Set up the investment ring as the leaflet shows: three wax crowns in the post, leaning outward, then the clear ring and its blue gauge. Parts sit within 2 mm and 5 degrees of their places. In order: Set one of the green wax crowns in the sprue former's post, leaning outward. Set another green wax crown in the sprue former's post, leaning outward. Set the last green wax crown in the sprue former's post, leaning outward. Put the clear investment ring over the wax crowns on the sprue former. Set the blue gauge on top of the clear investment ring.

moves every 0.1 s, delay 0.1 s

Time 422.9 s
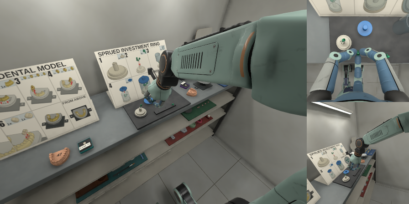C542 R498592355476589539597523509008t500488647i511507647m490506646e542509253

R471506492
R483510495
R492511498
R498509500
hold
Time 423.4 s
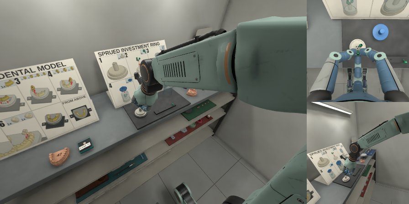C542 R486596352475589539597523509008t500488647i511507647m490506646e543510257

hold
R500500500
hold
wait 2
R499502500502501501500
R499503500504502501500
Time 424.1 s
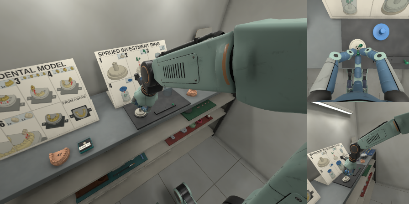C542 R486597353475588539597523509008t500488647i511507647m490506646e542510257

R499504500505502501500
R498503500505502502500
R498502500
hold
R500501500501500500500
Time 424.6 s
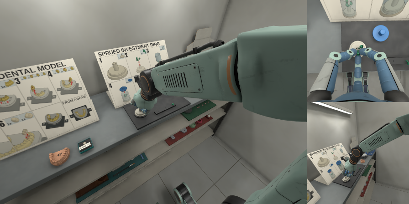C542 R485598353474585546596525508008t500488647i511507647m490506646e544510256

hold
hold
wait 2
R500502501
R500503501
R500503500
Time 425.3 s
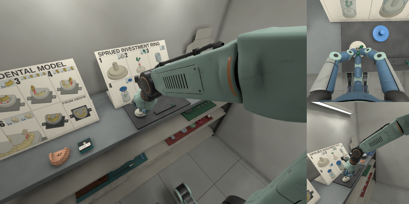C542 R485599353474584547596525508008t500488647i511507647m490506646e544510256

hold
hold
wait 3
R500501500
R500502500
R500502500
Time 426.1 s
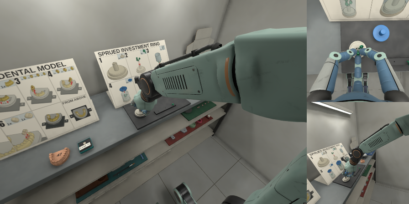C542 R485600353474584547596525508008t500488647i511507647m490506646e543510256

hold
Ri498499499
R500500500t500501500i499500500m500499500
Rt500499500i501501500m499501500
Rt500497500i503501500m497502500
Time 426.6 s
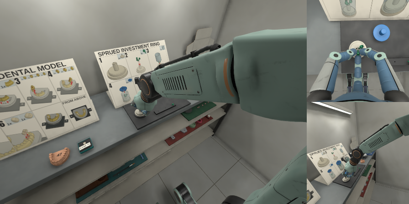C542 R485600353474584547596525508008t500488647i511507647m490506646e543510256

Rt500497500
Rt500497500
Rt500499500m499500500
hold
hold
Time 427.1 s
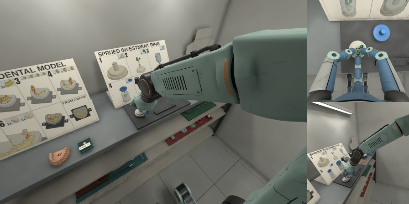C542 R485600353474584547596525508014t500485647i513508647m487508646e543510256

Ri499500499
hold
hold
R501498499
R502493498
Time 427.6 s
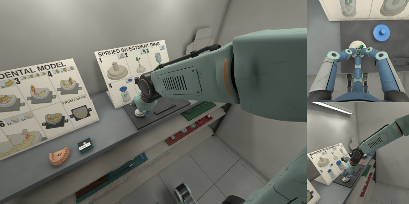C542 R485600353474584547596525508013t500485647i512508646m487507646e543510256

R502488497
R507486499499500500500t500499499i502500500m498501500
R516486503
R526490507498499499500
R535496510t500499500
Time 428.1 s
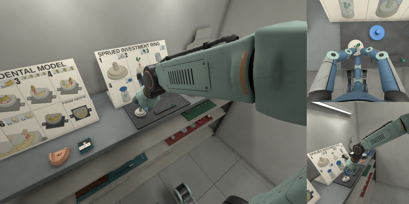C542 R489594353474585546596525508015t500484646i514508646m486508646e545509252

R542500513498499499500
R545502514497499499500
R546503515497499498500
R546503515497499498500
R542505513
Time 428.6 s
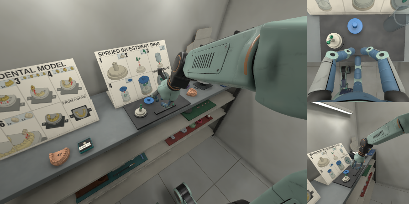C542 R512594359474587541597524509017t500483646i514508646m485508646e539510252

R535509512498500499500
R524514510
R512518507
R504517504500500499500
R501513502
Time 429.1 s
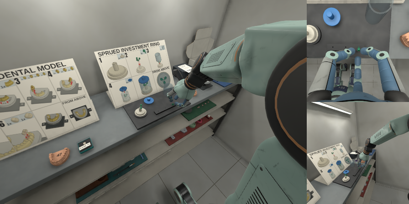C542 R528600365475589538597523509017t500483646i514508646m485508646e537511260

R500508501
hold
hold
hold
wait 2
R498504502
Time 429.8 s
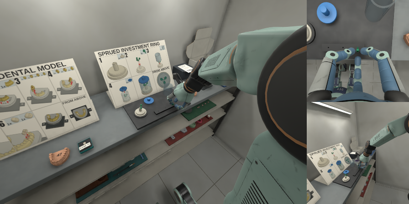C542 R528604365476589538597523509017t500483646i514508646m485508646e537511263

R497507504
R498508504
R499506502
R499504501
hold
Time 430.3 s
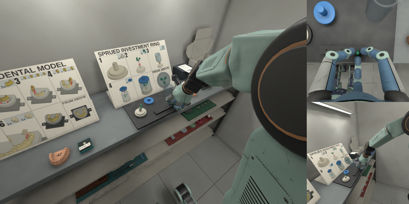C542 R528607367476589538597523509017t500483646i514508646m485508646e537511265

hold
Rt500504500i496498500m504498500
hold
Rt500505500m504498500
Rt500504500i496498500m504498500
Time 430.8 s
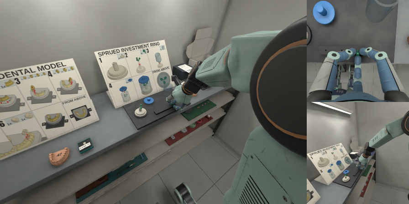C542 R527607367476589538597523509010t500487646i511506646m488507647e537511266

Ri496498500m504498500
Rt500501499i499499499m501499499
hold
hold
hold
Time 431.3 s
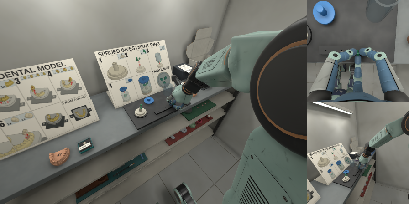C542 R527607367476589538597523509008t500488646i511506646m489506646e537511265

Rt500501500
hold
hold
R500498500
R500496500
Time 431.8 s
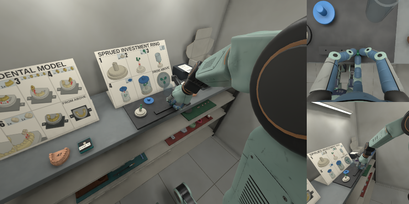C542 R527607367476589538597523509008t500488647i511506646m489506646e537511265

R500490500
R500483499500499499500
R499477498501497498500
R498474498502493495500
R493478497503483489500
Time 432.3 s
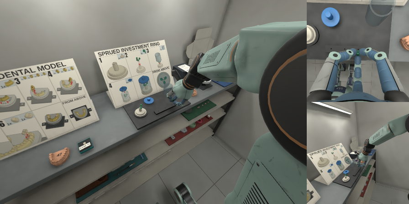C542 R527598366477589538597520512008t500488647i511506646m489506646e537511262

R488485496503473484500
R483493496503463479500
R480497497504457476500m501500500
R480499497503455476500
R480499496500454476500
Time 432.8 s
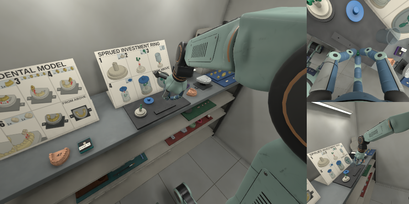C542 R519593364488594533572485568008t500488647i511506646m489506646e538510260

R479499496499453477500
R479499496498453478500
R480499496496453478500
R480499497494453479500
R479500497492452480500
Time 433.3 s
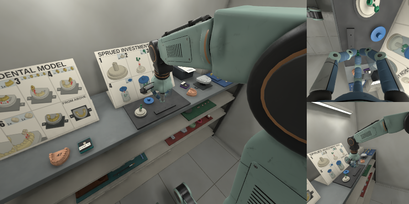C542 R508592362505597525482476595008t500488647i511506646m489507647e537512266

R479500496491453481500
R480499496489453482500
R480499496487452483500
R479500496486452483500m501499500
R479500496485452484500
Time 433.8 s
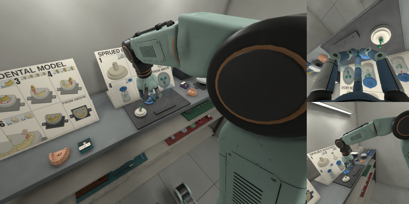C542 R498592360520597516411512543008t500488647i511506646m489507647e531515276

R479500496483453485500m501499499
R480500497481453486500
R480500497480454486500
R480500496478455487500
R481501496478458489500
